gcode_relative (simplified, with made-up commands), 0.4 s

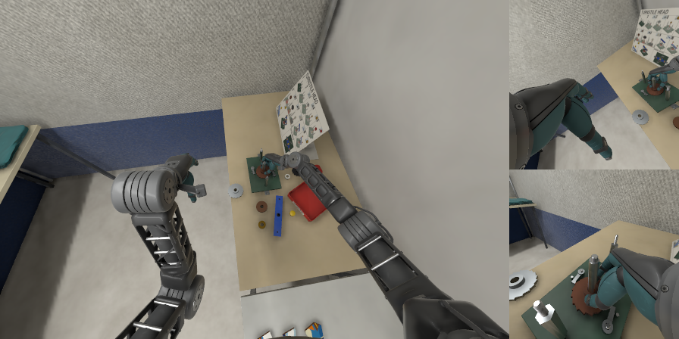R 624 -119 43, -15 45 -88, 95 33 0, 15, tips 14 24 124, 16 63 126, 7 44 68, -10 40 60. L 451 141 380, 0 0 -100, -100 0 0, 96, tips 15 12 123, 21 -106 124, 4 -106 125, -13 -107 122. Base. Head -9 63. Camera 222 -9 846, 45 -7 -89, -15 -99 0

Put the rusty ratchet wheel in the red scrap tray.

T1 G91 G1 X-0.5 Y-0.2 Z40.5 A0.0 B0.0 C0.0 S0.6
T1 M100 (middle) 0.1 0.1 -3.0
T1 M100 (ring) 0.0 1.1 -2.6
